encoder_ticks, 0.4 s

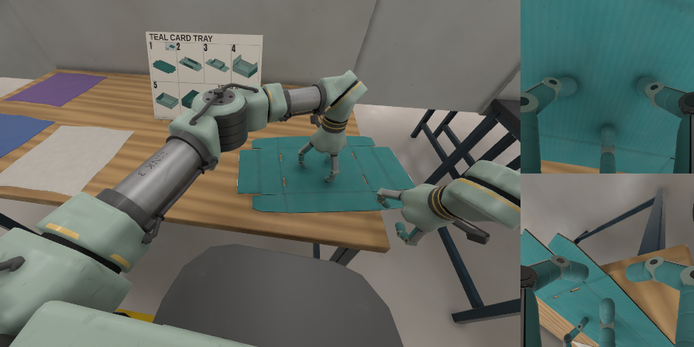R joints 106 62 -115 141 -144 87 117, 420 -269 836, 42 1 -91, -47 86 -21, 44, tips 0 -30 133, 26 15 132, -26 15 132. L joints 89 -7 -93 54 -123 107 -6, 561 -88 817, 0 0 -100, 84 -55 -1, 76, tips 0 46 147, 40 -24 147, -40 -22 146. Torso joints 246. Base. Head 10 48. Camera 100 13 1280, 65 12 -75, 18 -98 0
3258,2756,739,3652,408,3038,3384,44,0,-30,133,26,15,132,-26,15,132,3065,1965,995,2659,650,3260,1980,76,0,46,147,40,-24,147,-40,-22,146,246,0,0,2048,2167,2598

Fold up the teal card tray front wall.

3258,2757,739,3650,410,3036,3382,44,0,-30,133,26,15,132,-26,15,132,3057,1940,989,2638,653,3250,1949,72,0,46,147,35,-21,147,-39,-21,147,246,0,0,2048,2167,2598
